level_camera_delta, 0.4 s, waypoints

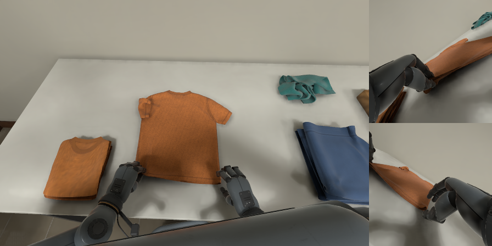R 126 607 170, -23 83 51, -11 -54 83, 35, tips 17 22 123, 26 72 125, 6 73 124, -15 73 121. L -150 614 205, 19 84 51, -15 53 -83, 0, tips 16 -40 124, 24 -53 125, 6 -51 125, -13 -48 121. Base. Head -9 56. Camera 1441, 0 83 56, 100 0 0

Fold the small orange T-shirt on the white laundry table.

R504492501500500498509t500495500i500505500m500504500r500505500 Lt507463481i498522489m500512493r499499500 B500500500 E500499
